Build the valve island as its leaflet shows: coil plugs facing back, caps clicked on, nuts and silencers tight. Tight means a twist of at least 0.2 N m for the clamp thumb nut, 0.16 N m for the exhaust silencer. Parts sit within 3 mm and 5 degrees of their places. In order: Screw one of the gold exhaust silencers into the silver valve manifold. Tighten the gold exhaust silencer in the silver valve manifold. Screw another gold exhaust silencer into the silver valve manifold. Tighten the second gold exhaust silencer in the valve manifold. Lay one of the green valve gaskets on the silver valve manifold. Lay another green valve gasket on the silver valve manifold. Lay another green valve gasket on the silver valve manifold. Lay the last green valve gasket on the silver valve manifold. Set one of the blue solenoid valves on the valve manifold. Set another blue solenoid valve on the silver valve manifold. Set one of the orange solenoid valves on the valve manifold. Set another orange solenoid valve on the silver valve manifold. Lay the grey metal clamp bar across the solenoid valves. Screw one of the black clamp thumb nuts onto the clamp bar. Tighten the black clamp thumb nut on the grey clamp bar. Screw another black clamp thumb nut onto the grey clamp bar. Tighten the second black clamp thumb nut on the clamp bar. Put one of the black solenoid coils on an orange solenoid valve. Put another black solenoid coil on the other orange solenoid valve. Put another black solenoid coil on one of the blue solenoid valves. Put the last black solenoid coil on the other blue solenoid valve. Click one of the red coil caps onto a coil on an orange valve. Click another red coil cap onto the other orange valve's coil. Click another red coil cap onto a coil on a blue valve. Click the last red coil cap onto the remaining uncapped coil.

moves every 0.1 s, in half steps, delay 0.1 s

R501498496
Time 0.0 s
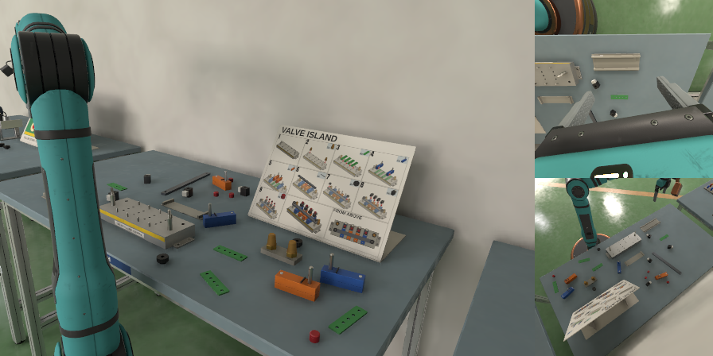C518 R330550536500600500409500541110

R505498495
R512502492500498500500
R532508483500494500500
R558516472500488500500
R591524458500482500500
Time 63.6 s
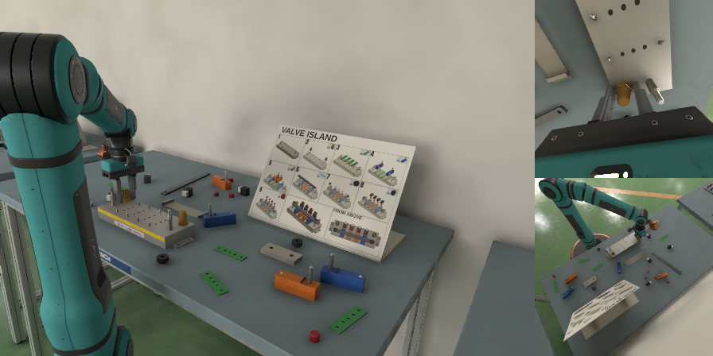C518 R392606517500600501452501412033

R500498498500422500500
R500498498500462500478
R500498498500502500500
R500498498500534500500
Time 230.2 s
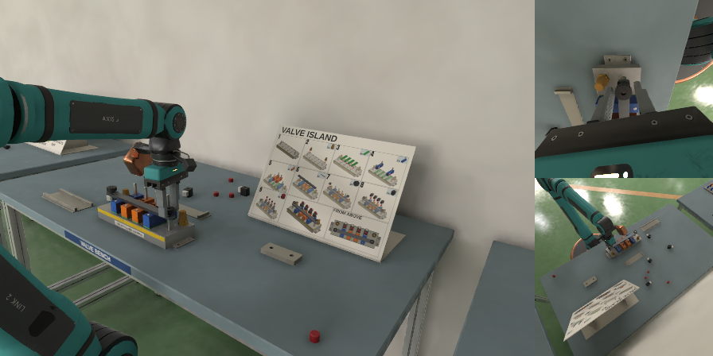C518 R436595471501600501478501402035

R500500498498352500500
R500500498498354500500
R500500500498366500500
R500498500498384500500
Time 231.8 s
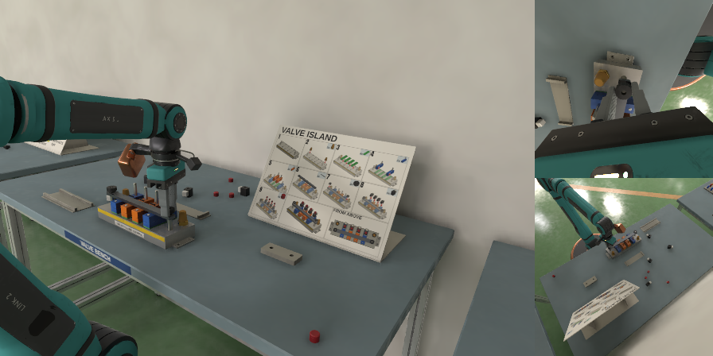C518 R436595471500600500457500410027

R500500498500652500500
R501500496500652500500
R501500496500652500500
R501500496500652500500
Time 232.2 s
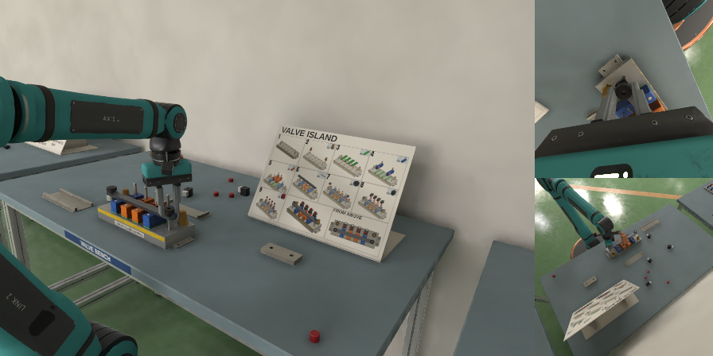C518 R436595471500600501404500472027

R501500496500652500500
R501500496500652500500
R499500496500652500500
R499500496500652502500
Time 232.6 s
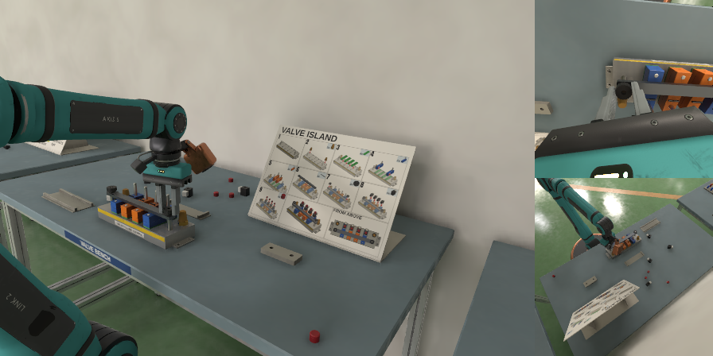C518 R436595471500600501415500552027

R499500496500652502500
R499500496500652502500
R498500498498652502500
R498500498498652502500
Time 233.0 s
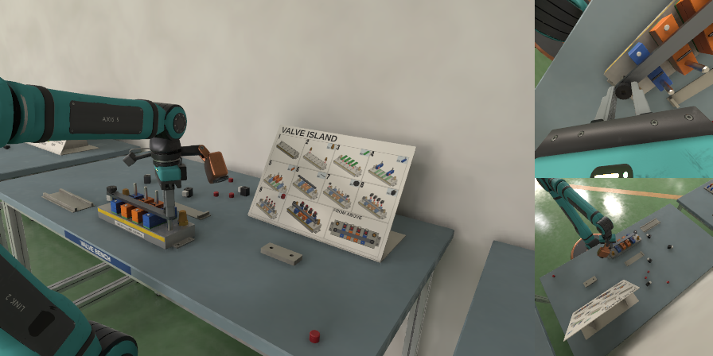C518 R436595471500600501482499598027

R498500498500652502500
R498500498500650502500
R498500498500650502500
R498500498500650502500
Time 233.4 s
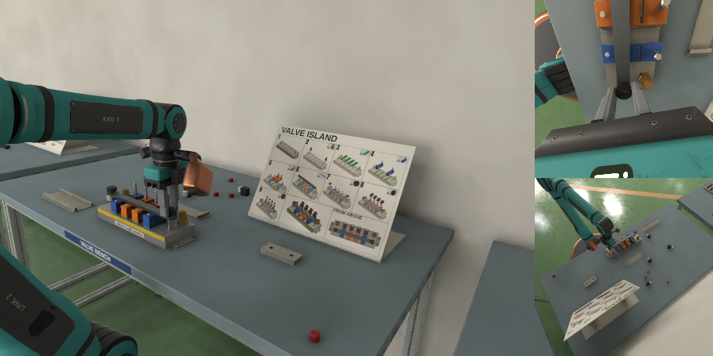C518 R436595471500600501561499579027

R498500498500650502500
R498500498500646502500
R498500498500630502500
R500500498500608502500
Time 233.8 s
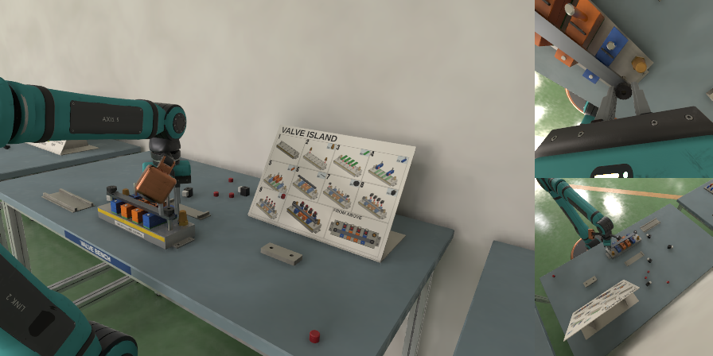C518 R436595471501600500599499510027

R500500500500572502500
hold
hold
hold
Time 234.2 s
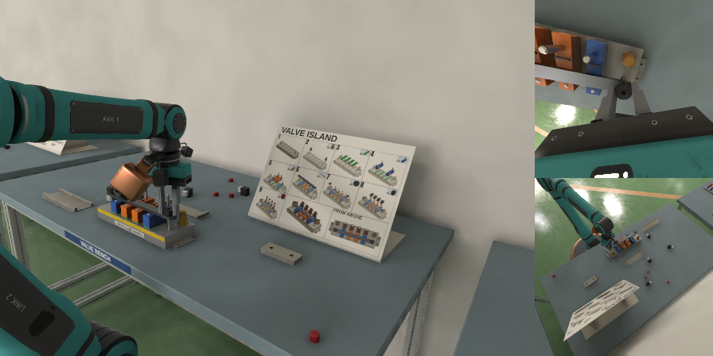C518 R436595471500600500598500479027

hold
hold
R500500498500484500510
R500500498500462500508
R500498500500424500500
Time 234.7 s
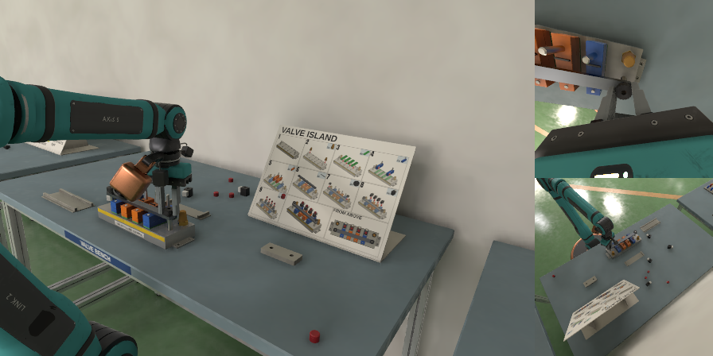C518 R436595471500600500598500483037

R500498500500390500500
R500498500500366500500
R498498500500354500500
R498498500500350500500
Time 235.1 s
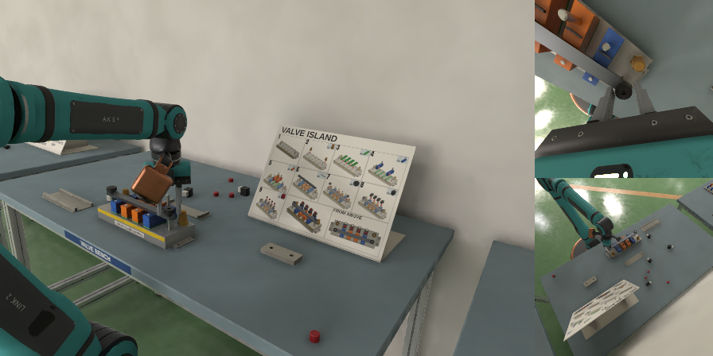C518 R436595471500600500591500540035

R498498500500350500500
R500500500500350500500
R500500498500350498500
R500500498500350498500
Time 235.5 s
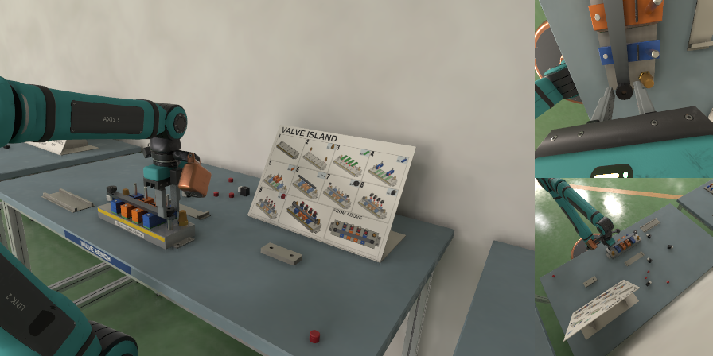C518 R436595471499600500531500595035

R500498498502350498500
R500498500502350500500
R500498500500350500500
R500498500500350500500
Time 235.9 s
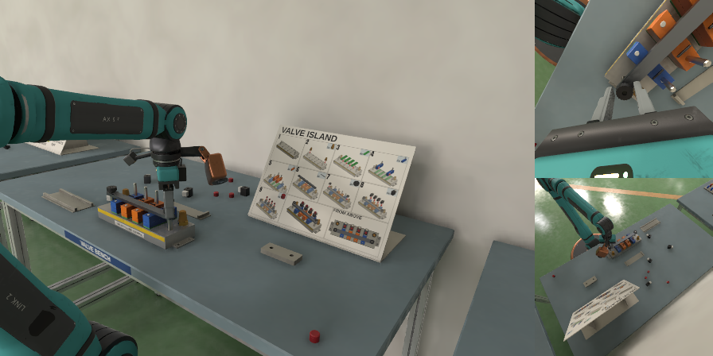C518 R436595471500600500450500587035

R500498500500350500500
R500498500502350500500
R500500500502350500500
R500500498502350500500
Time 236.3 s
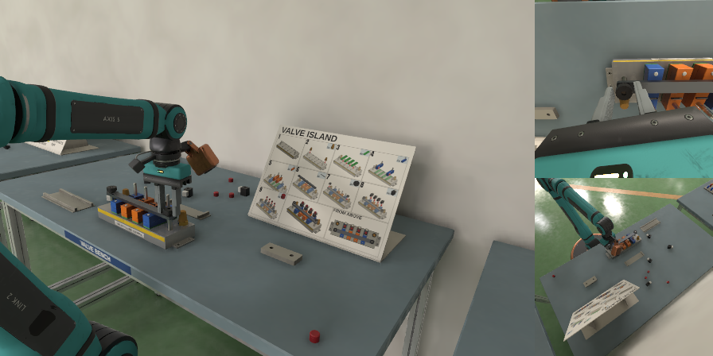C518 R436595471500600500402500521035

R500500498500350500500
R500498498500350500500
R500498500500350500500
R500498500500352500500
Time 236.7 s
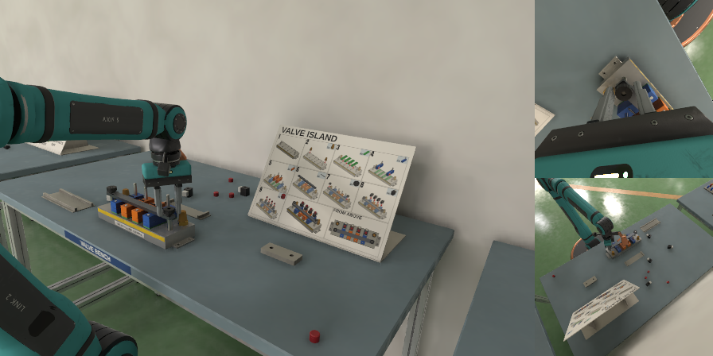C518 R436595470500600500419500442035

R500498500500352500500
R500500500500350500500
R500500500498350500500
R500500500498350500500
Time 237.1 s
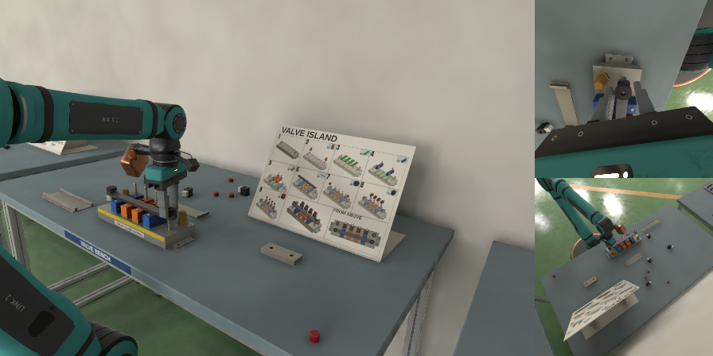C518 R436595471500600501488501401035

R500498500498352500500
R500498500500364500500
R500498500500384500500
R500498500500424500500
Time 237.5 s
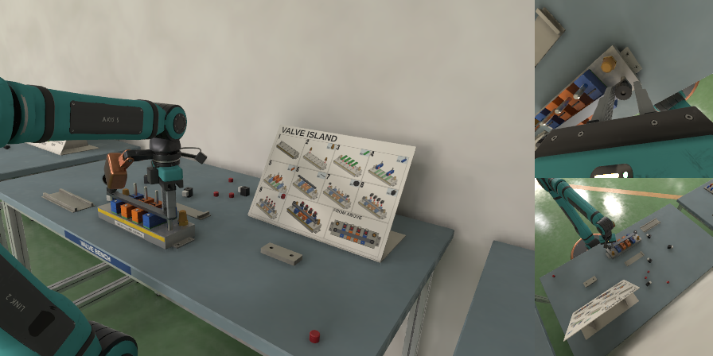C518 R436595471500600501563501423035

R500498500498462500480
R500498500498506500500
R500500500500542500500
R500500498500582500500
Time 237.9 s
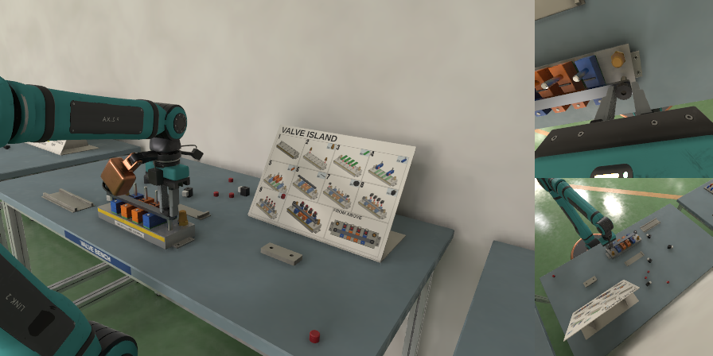C518 R436595471500600500578500437027

R500500498500616500500
R500500498500638500500
R500500498500648500500
R500500498500650500500
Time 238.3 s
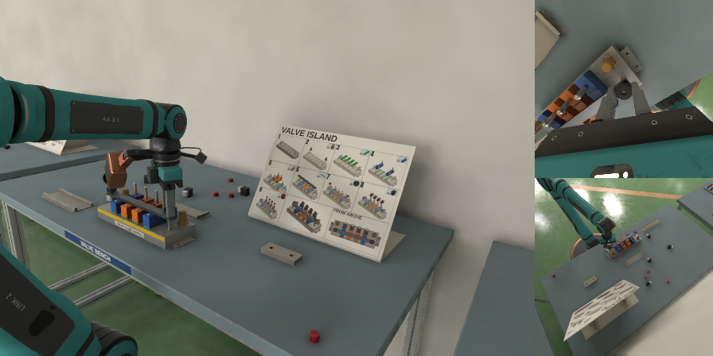C518 R436595471500600500527500404027

R500500498500652500500
R500500498500652500500
R500500498500652500500
R500500498500650500500
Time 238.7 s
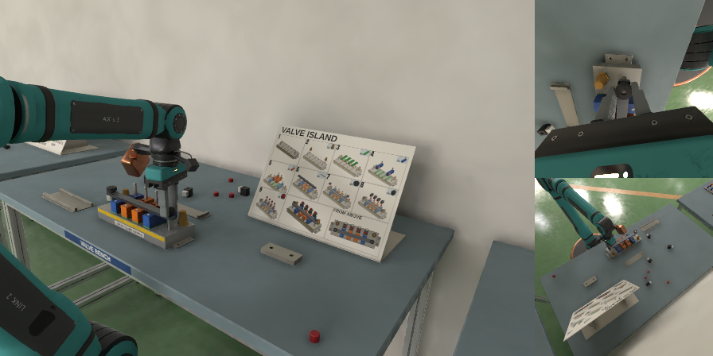C518 R436595471500600500447500415027

R500500498500650500500
R500500498500652500500
R500500498500652500500
R500500498500652500500
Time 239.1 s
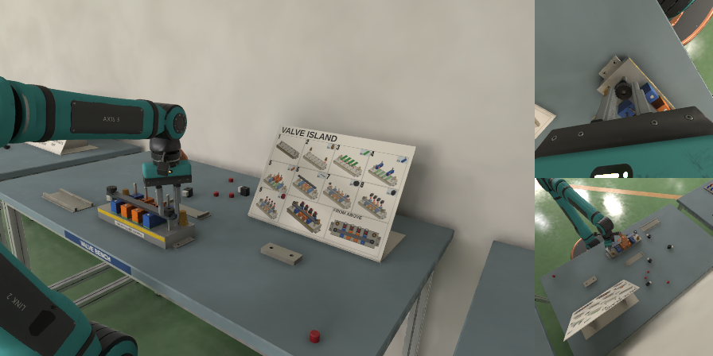C518 R436595471500600500402500482027

R500500498500652500500
R500500498500652500500
R498500498500650500500
R498500498500650500500
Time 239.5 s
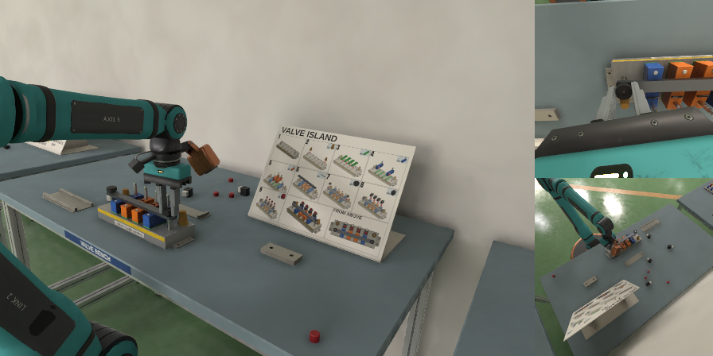C518 R436595471500600500421500561027

R498500498500650500500
R498500498500650500500
R498500498500650500500
R498500498500650500500
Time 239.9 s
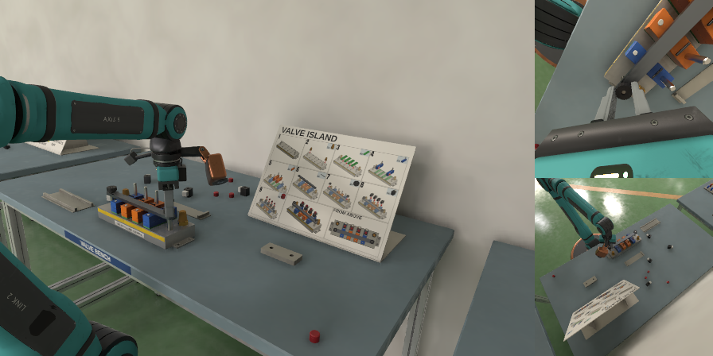C518 R436595471500600500492500600027

R498500498500650500500
R498500498500650500500
R498500498500650500500
R498500498500650500500
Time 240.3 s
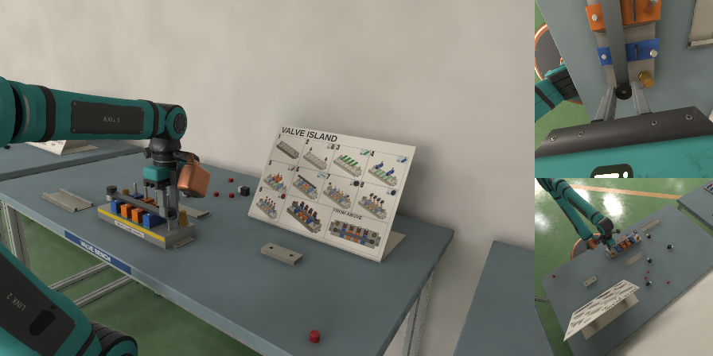C518 R436595471500600500569500573027

R500500498500646500500
R500500498500632500500
R500500498500608500500
R500500498500572500500
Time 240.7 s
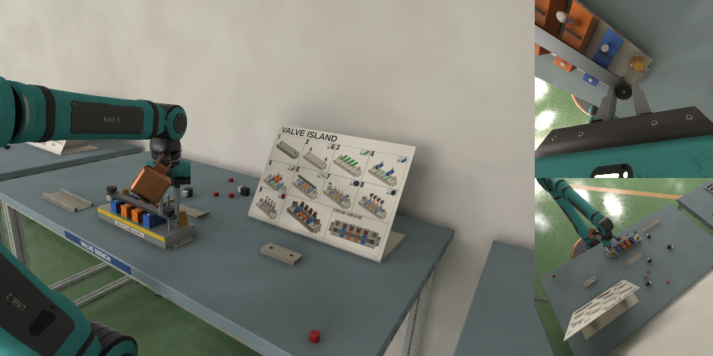C518 R436595471500600500600500502027

hold
hold
hold
hold
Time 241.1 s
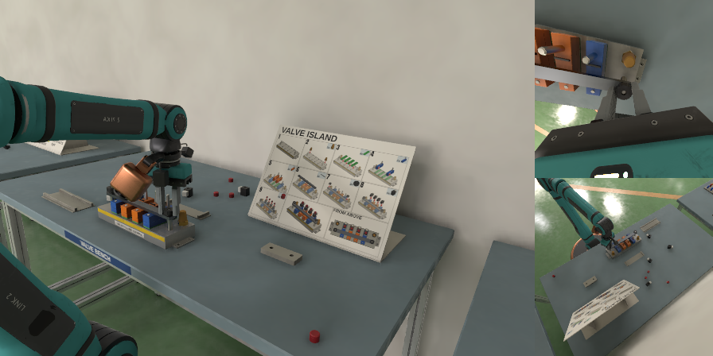C518 R436595471500600500598500479027

hold
R500500498500484500510
R500500498500462500508
R500500498500422500500
R500498500500388500500
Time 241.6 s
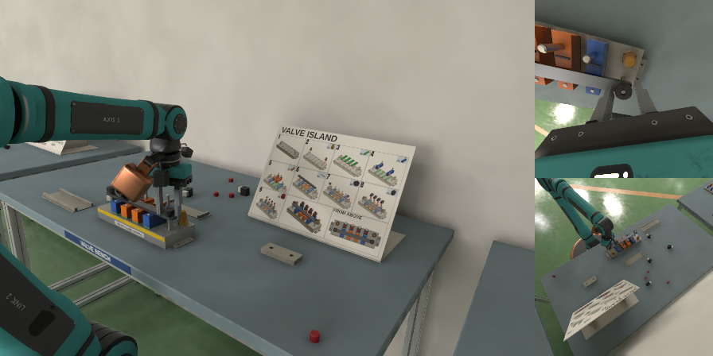C518 R436596470500600500599500490037

R500498500500364500500
R500498500500356500500
R498498500500352498500
R498498500500350498500
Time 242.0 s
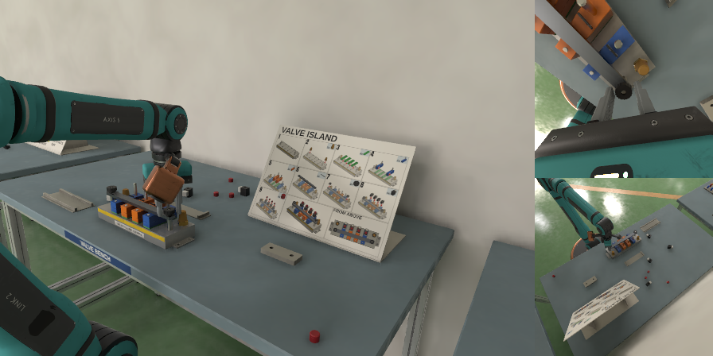C518 R436595471499600500581501558035

R498500500502350498500
R500500500500350500500
R500500498500352500500
R500498498500350500500
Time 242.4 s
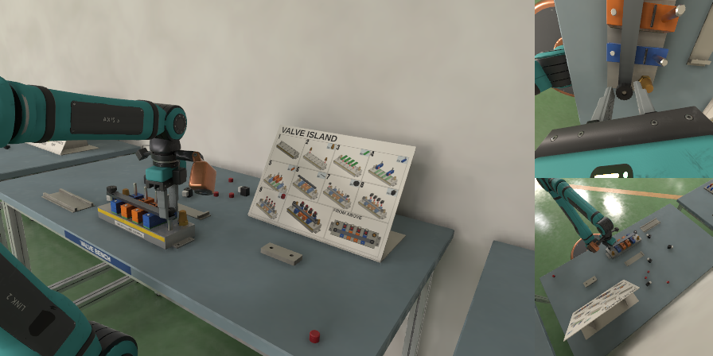C518 R436596471500600500511500599035

R500498498502350500500
R500498500502350500500
R500498500502352500500
R500498500500352500500
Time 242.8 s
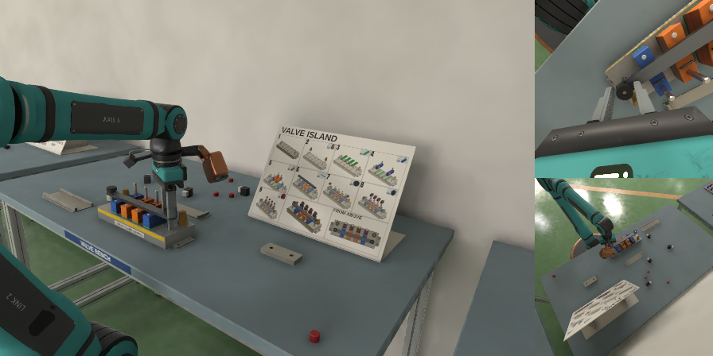C518 R436595471500600500434500575035

R500498500500350500500
R500500500500352500500
R500500500502364500500
R500500498502386500500
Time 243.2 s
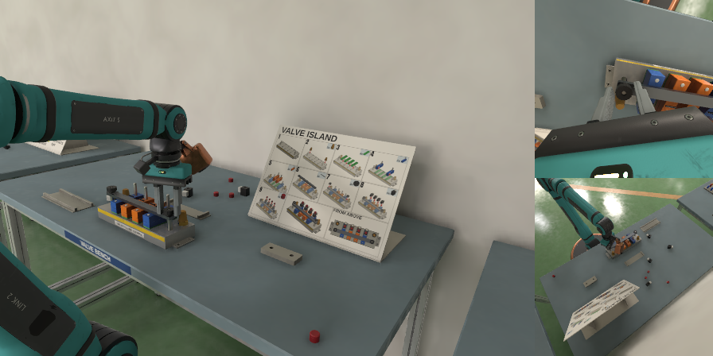C518 R436595471500600500400500502035

R500498498502424500500
R500498498500462500480
R500498500500502500500
R500498500500532500500
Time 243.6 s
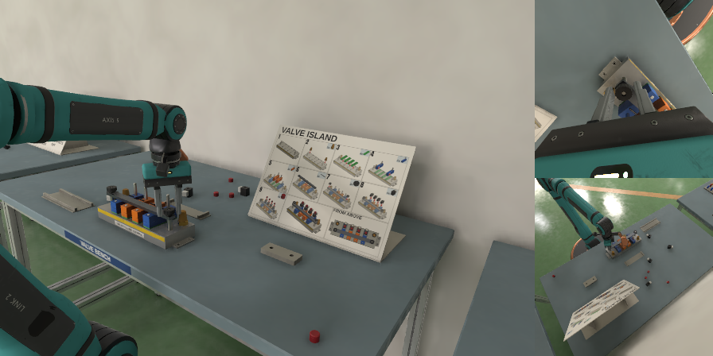C518 R436595470500600500408500461027

R498498500500568500500
R498500500500594500500
R500500500500612500500
R500500500500620500500
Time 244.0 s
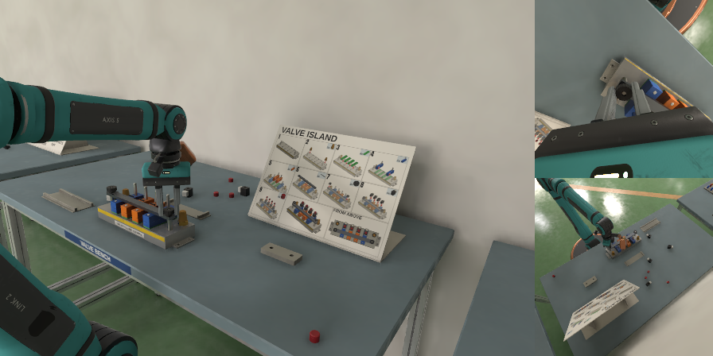C518 R436595470500600500400500497027

R500500500500622500500
R500500500500622500500
R500500500500622500500
R500500500502620500500
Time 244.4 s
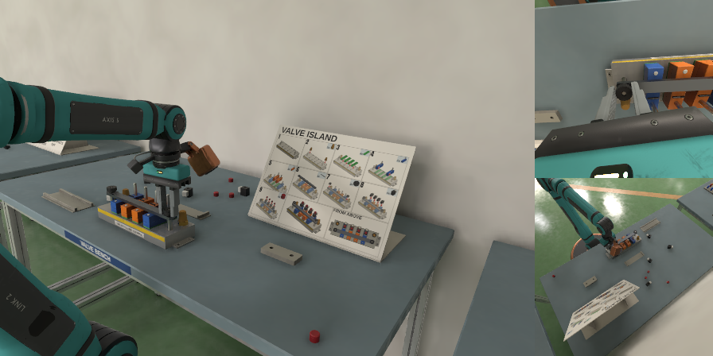C518 R436596470500600500420500560027

R502500500502612500500
R502500500502600500500
R502500498500590500500
R502498498500582500500
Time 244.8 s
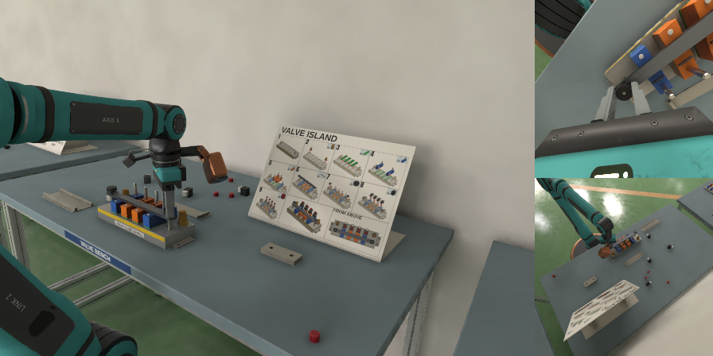C518 R436596471500600500469500595027

R502498498500578500500
R502498498500574500500
R502498498500574500500
R502498498500572500500
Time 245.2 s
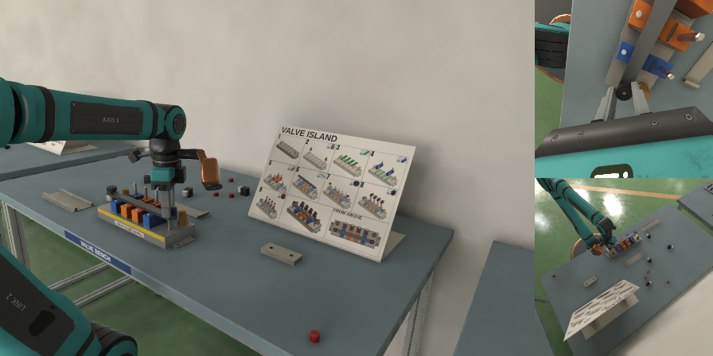C518 R436596471500600500511500599027

R502498498500560500500
R503498496500546500500
R503498496500534500500
R501498496500528500500
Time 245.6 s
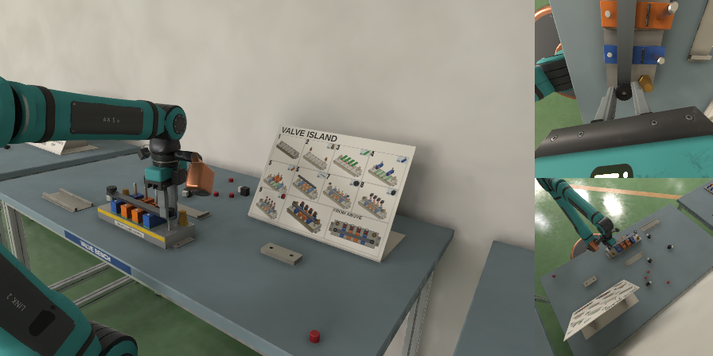C518 R436596471500600500542500591027

R500498498500526500500
R500498498500526500500
R500498498500524500500
R498498498500524500500
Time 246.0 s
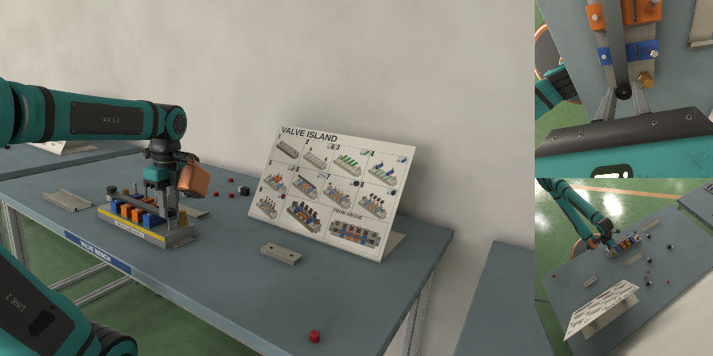C518 R436596471500600501555499584027

R498498498500524500500
R498498498500526500500
R498498498500526500500
R500498498500526500500
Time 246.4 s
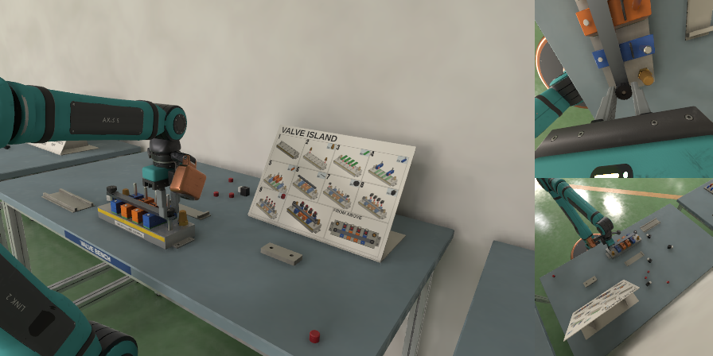C518 R436596471500600501565499576026

R500498500500496500500
hold
hold
hold
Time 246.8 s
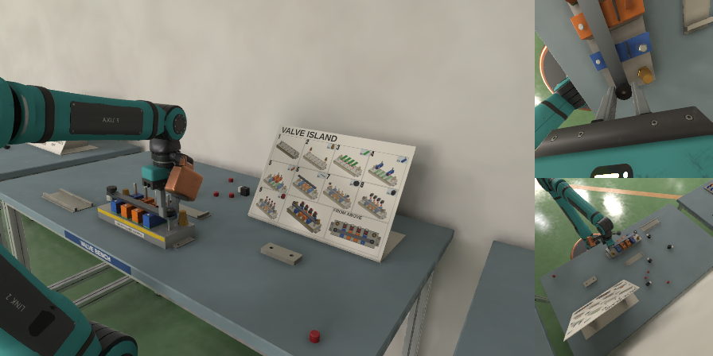C518 R436596471500600501567499575026

hold
R498498498500498500510
R498494498498498500509
R498482498
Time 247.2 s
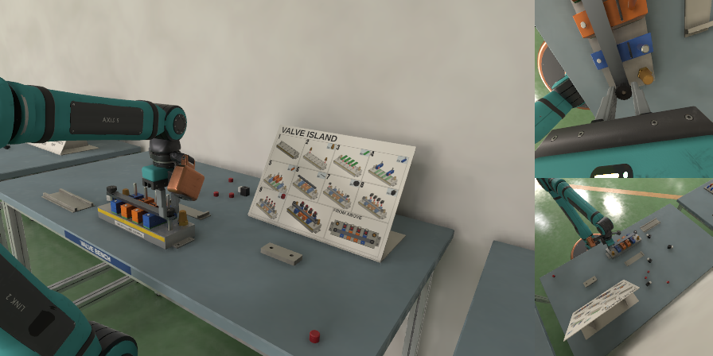C518 R436596471500600501566499575036

R500466500
R501444506500496500500
R499430514500490500500
R497436536500472500500
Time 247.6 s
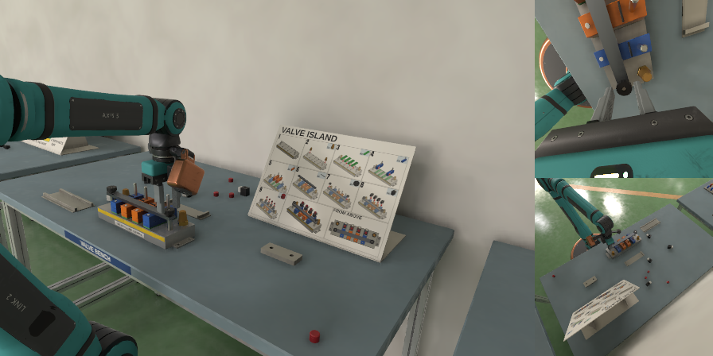C518 R436590471500600500565500576035

R495456562500452502500
R495476597500428502500
R492490623500412502500
R491496639500402500500
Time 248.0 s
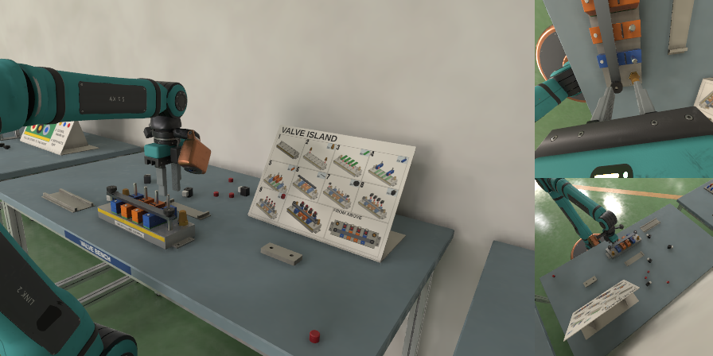C518 R436583481500600500541500591035

R489500646502398500500
R489500648502398500500
R489500648502400500500
R489500648502402500500
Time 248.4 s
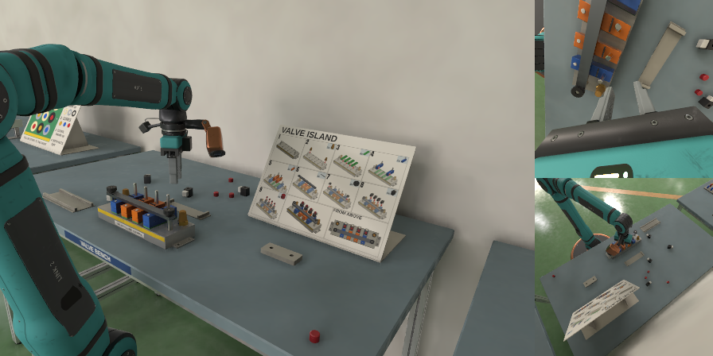C518 R434583505500600499486501599035

R489500648502404500500
R489500648502404500500
R491500647502406500500
R491504641502412500500
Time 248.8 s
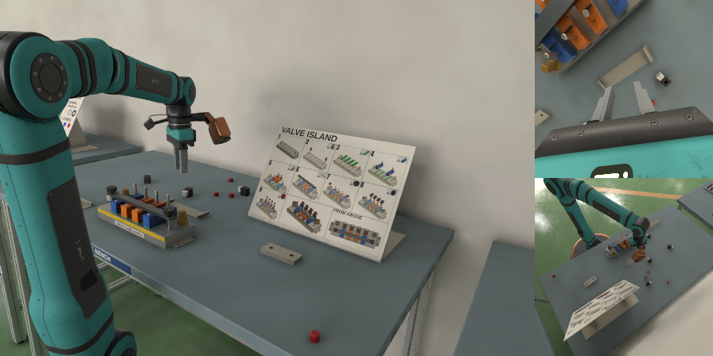C518 R433583528501600499437501578035

R493512629502418502500
R493536604502434502500
R496562579502450500500
R497586548502470500500
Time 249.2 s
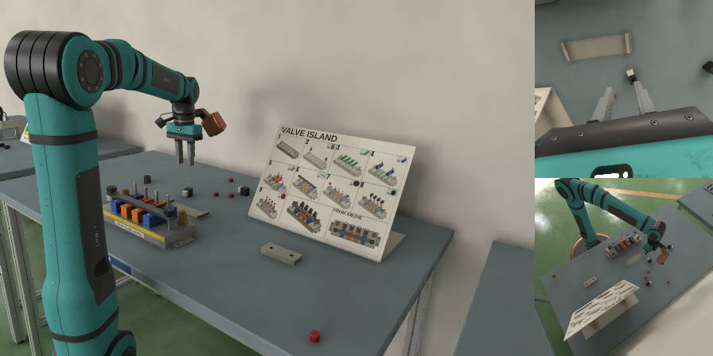C518 R432586549500600499410500544035

R500596524502484500500
R501588508
R500570502
R500546498
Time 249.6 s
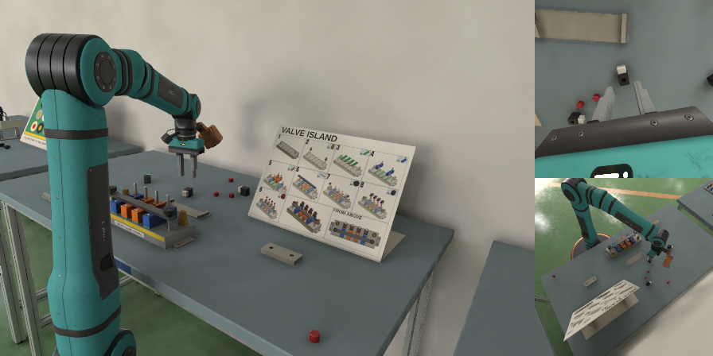C518 R432601554500600499406500534035

R500526498
hold
hold
hold
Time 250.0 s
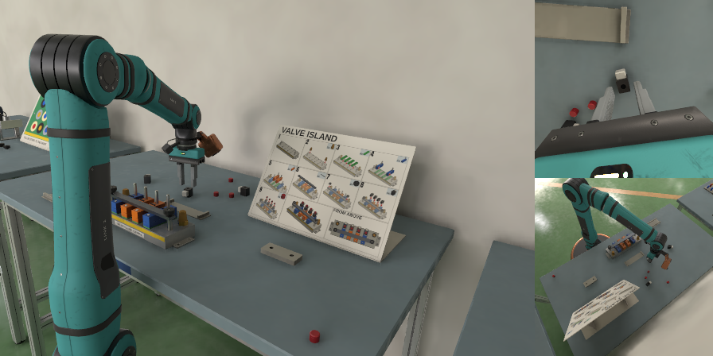C518 R432606554500600500406500534035

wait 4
R501496496
hold
hold
R500506498
R500514498
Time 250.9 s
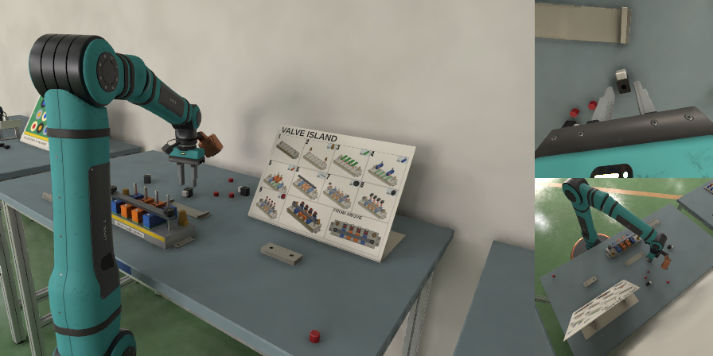C518 R432606553500600500406500534035

R502526498
R502532498
R500528498
R500520498
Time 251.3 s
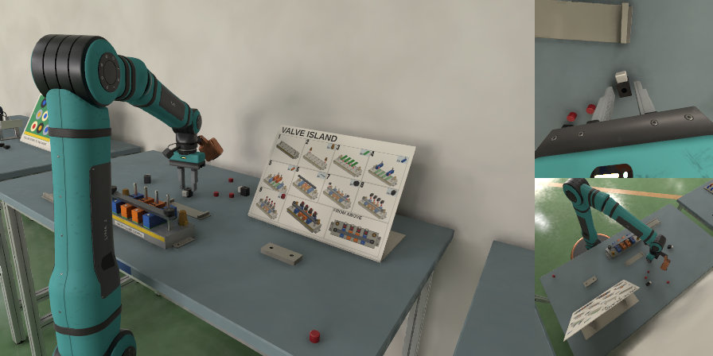C518 R432610553500600500406500534035

hold
hold
hold
R500498498500500500474
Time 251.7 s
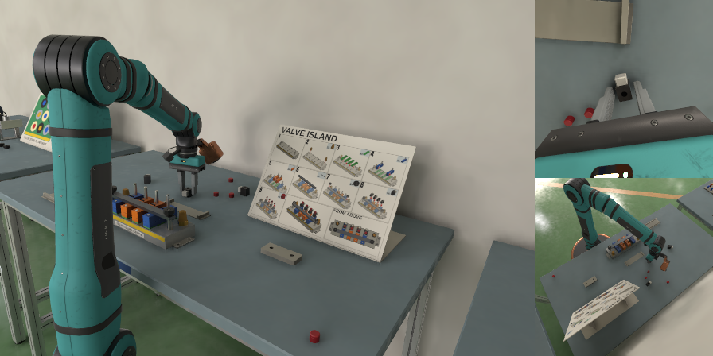C518 R432612553500600500406500534035

hold
hold
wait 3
R499484496500494500500
R498468489500486500500
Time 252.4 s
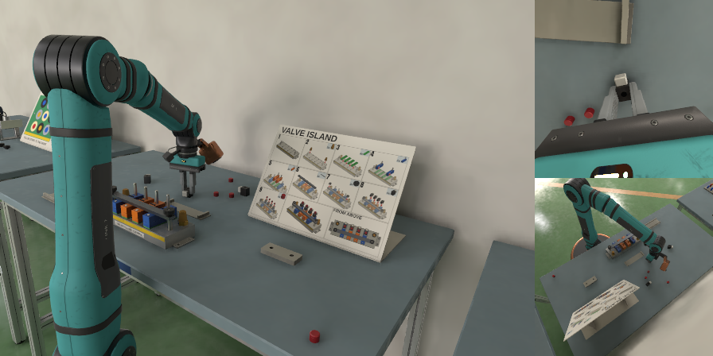C518 R432612553500600500406500534021

R496432475500468500500
R493402458500446500500
R491376439500420500500
R487366424500400500500
